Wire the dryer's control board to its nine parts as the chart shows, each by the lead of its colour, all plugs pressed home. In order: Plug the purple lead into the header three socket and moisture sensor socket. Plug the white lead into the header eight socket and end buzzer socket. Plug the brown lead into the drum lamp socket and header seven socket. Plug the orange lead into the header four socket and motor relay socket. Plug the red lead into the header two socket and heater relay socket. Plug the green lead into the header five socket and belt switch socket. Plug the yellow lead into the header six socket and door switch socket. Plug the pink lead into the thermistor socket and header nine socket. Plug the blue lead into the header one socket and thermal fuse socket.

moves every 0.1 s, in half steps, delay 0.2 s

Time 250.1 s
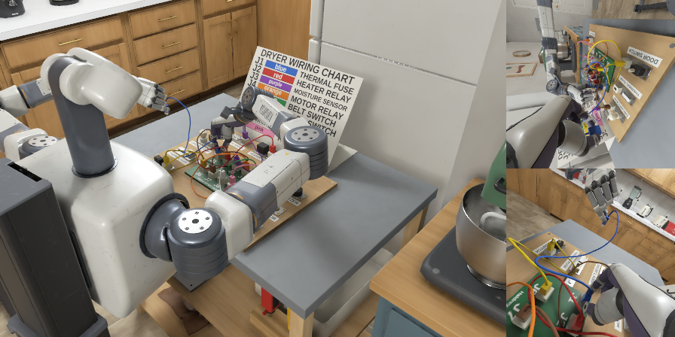C534 R471685545482598489427495568002t517536623i516560625m507545563r490543556l478542551e527634461 L426660569554565554429500570004t516467624i516439625m507456565r490458559l478460553e320638515

hold
hold
R499520498499500498500
hold
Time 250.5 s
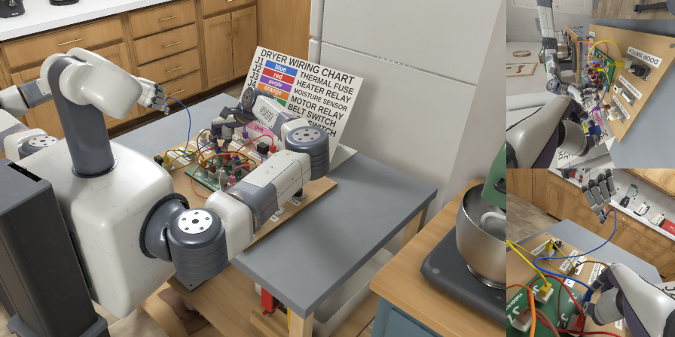C534 R471685545481598489430495571002t516536623i516560625m507545563r490543556l478542551e528634460 L426660569554565554429500570004t516467624i516439625m507456565r490458559l478460553e320638515

hold
R499514498497498497500t501515495i503483494
R497510500493498495500t500499500i500499500
R497504503492498494500t500498500i500502500
R497500503492498494500t500497500i499503500
R500494503
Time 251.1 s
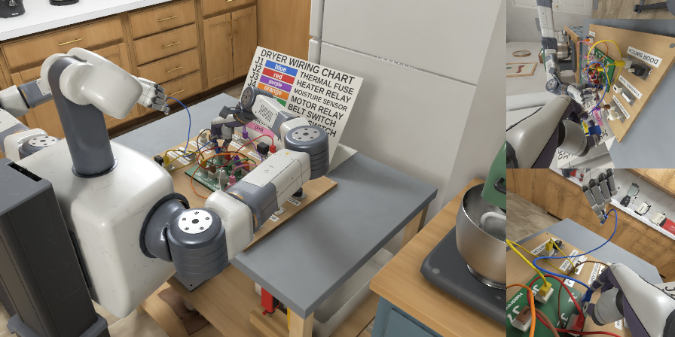C534 R471684545483598488430497571003t516535624i517561625m507545563r490543556l478542551e527634461 L426660569554565554429500570004t516467624i516439625m507456565r490458559l478460553e320638515

Li500504499
Ri500499500
hold
hold
